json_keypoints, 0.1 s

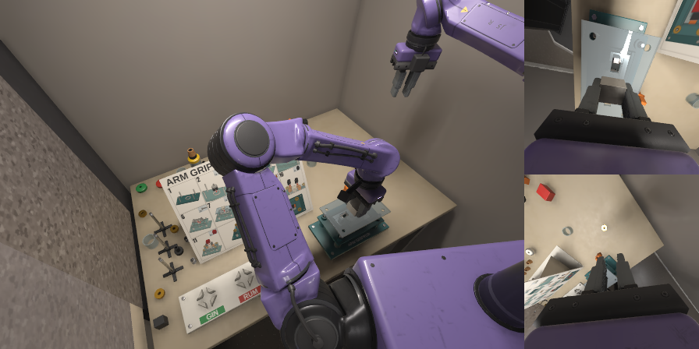R 590 -120 352, 0 0 -100, -18 -98 0, 21. L 361 32 128, 0 0 -100, 93 36 0, 39. Base. Camera 1 298 747, 64 0 -77, -8 -99 -7
{"right": {"points": [589.4, -119.6, 472.3, 593.5, -99.5, 352.3, 585.9, -140.0, 352.3]}, "left": {"points": [360.9, 32.7, 248.4, 388.7, 43.0, 128.4, 333.5, 21.5, 128.4]}, "base": [0.0, 0.0, 0.000]}

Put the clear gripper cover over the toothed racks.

{"right": {"points": [589.6, -119.4, 472.1, 593.5, -99.4, 352.1, 586.0, -139.9, 352.2]}, "left": {"points": [359.9, 33.5, 239.3, 383.0, 42.0, 119.3, 337.1, 24.0, 119.3]}, "base": [0.2, 0.0, 0.000]}
